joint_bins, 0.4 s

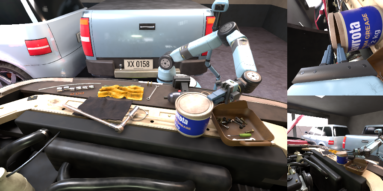R joints -118 54 -67 88 -43 51 16, 510 675 145, 98 -13 -13, -13 2 -99, 17. Camera 1042 972 562, -44 -68 -59, -84 55 -1

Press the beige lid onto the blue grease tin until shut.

121 126 129 128 129 136 128 49
